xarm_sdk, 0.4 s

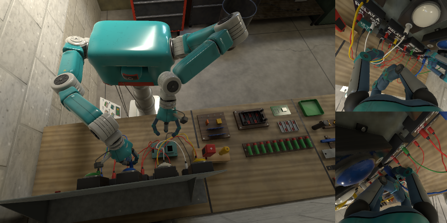R 613 51 1163, 38 26 -89, -92 -2 -40, 0, tips 0 22 80, 12 0 123, 0 -7 98, -10 0 122. L 502 187 1191, 60 -5 -80, 79 -7 60, 0, tips 0 -22 80, 30 0 124, 0 8 98, -30 0 123. Base. Camera 712 187 1860, -42 1 -91, 0 100 1
right.set_servo_cartesian([613.3, 51.1, 1162.8, -155.8, 13.6, -83.0])
right.set_gripper_position(0)
right.move_thumb(0.0, 22.0, 79.9)
right.move_index(11.8, 0.0, 123.4)
right.move_middle(0.0, -7.4, 98.2)
right.move_ring(-10.2, 0.0, 122.3)
left.set_servo_cartesian([502.3, 186.9, 1191.2, 142.9, -0.1, 85.3])
left.set_gripper_position(0)
left.move_thumb(0.0, -21.9, 80.0)
left.move_index(29.7, 0.0, 123.5)
left.move_middle(0.0, 7.6, 98.5)
left.move_ring(-29.9, 0.0, 123.4)
base.move(0.0, 0.0, 0.0)

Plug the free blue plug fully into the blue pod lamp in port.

right.set_servo_cartesian([619.6, 51.6, 1163.3, -155.8, 13.5, -83.6])
right.move_thumb(0.0, 23.9, 84.5)
right.move_index(-4.6, 0.0, 113.8)
right.move_middle(0.0, -16.5, 87.1)
right.move_ring(0.7, 0.0, 116.8)
left.set_servo_cartesian([502.2, 187.0, 1191.2, 142.9, -0.1, 85.3])
left.move_thumb(0.0, -23.4, 85.1)
left.move_index(30.0, 0.0, 123.6)
left.move_middle(0.0, 16.4, 87.1)
left.move_ring(-30.2, 0.0, 123.5)
base.move(0.1, 0.0, 0.0)
